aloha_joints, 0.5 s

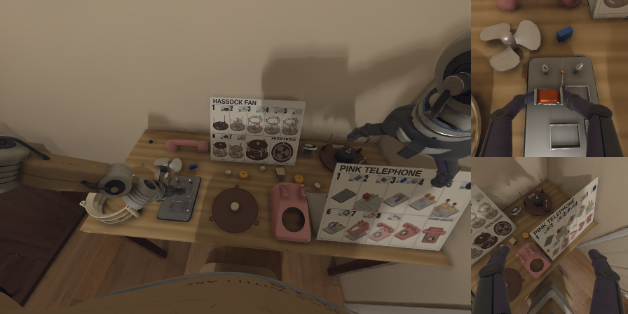R joints 155 18 -114 137 -77 28 -31, 322 -270 1221, 37 -37 -85, -71 -71 0, 126, tips 0 -74 146, 0 74 147. L joints 73 44 -124 105 -22 -47 -139, 417 294 836, 53 0 -85, 1 -100 0, 36, tips 0 25 145, 0 -28 145. Torso joints 596. Base. Camera 92 7 1461, 64 6 -77, 9 -100 0
[1.282, 0.774, -2.159, 1.834, -0.386, -0.819, -2.425, 0.29, 0.000, 0.025, 0.145, 0.000, -0.028, 0.145, 2.703, 0.305, -1.985, 2.399, -1.341, 0.485, -0.536, 1.00, 0.000, -0.074, 0.146, 0.000, 0.074, 0.147, 0.596, 0.000, 0.000, 0.000]

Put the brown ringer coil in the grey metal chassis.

[1.255, 0.755, -2.170, 1.785, -0.344, -0.797, -2.449, 0.17, 0.000, -0.011, 0.126, 0.000, 0.026, 0.113, 2.697, 0.303, -1.991, 2.386, -1.344, 0.481, -0.549, 1.00, 0.000, -0.074, 0.146, 0.000, 0.074, 0.147, 0.595, 0.000, 0.000, 0.000]
